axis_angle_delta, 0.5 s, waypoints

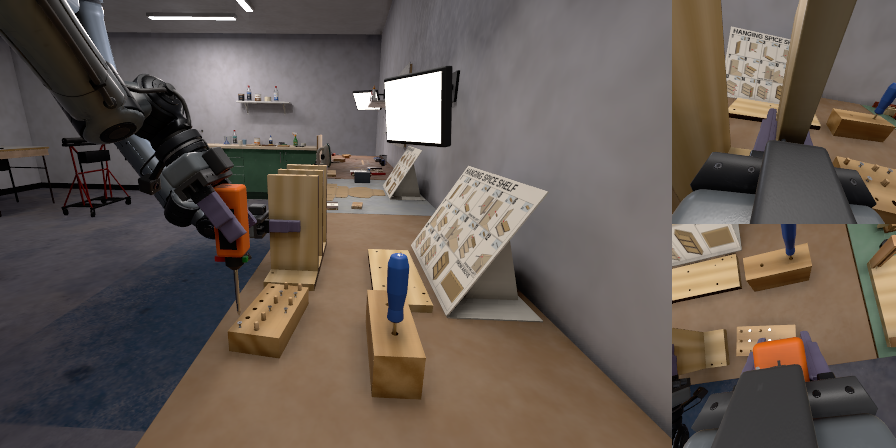R 346 -210 1078, 53 -21 -82, -36 -93 0, 46. L 485 47 997, 93 -37 1, -37 -93 0, 22. Base. Camera 333 -717 1227, 30 91 -28, 95 -31 2

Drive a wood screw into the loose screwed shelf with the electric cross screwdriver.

right position: 0.3 -0.2 -1.2; gripper: 3.6
left position: 0.0 0.1 0.1; rotation: 0.24 -0.93 0.26 0.7; gripper: 0.0
